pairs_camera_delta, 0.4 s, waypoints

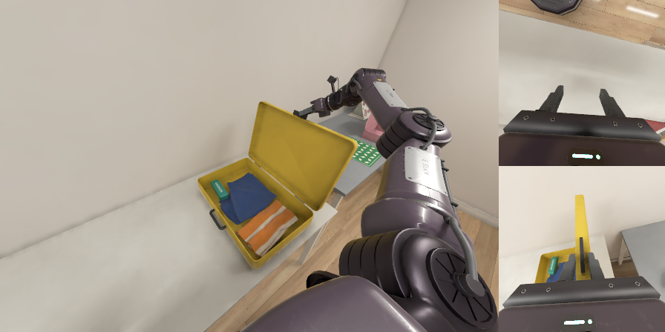R 255 -248 778, -59 7 81, 78 -20 59, 24. L -412 471 372, -18 61 77, -73 44 -52, 70. Base. Head -35 40. Camera 806, 0 -76 -65

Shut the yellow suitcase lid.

R: position x=-4 y=+1 z=+7 rotation rx=+0.0 ry=+0.0 rz=+0.1 | L: position x=+0 y=+0 z=+0 rotation rx=+0.1 ry=+0.0 rz=+0.0 | base forward=+0 left=+0 turn_left=+0.0
